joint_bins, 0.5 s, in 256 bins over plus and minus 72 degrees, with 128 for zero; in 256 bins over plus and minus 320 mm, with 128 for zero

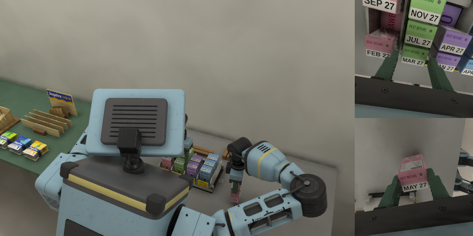R joints 148 55 -117 122 -79 79 144, 434 -257 105, 0 0 -100, -99 -15 0, 46. L joints 127 17 -91 97 97 -91 -99, 477 20 117, 0 0 -100, 1 -100 0, 54. Torso joints 367. Base. Camera -403 -454 1104, 70 38 -61, 44 -90 -5

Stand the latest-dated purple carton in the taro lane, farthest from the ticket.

131 108 150 112 146 144 97 100 133 153 128 150 133 126 160 173 129 128 128 128
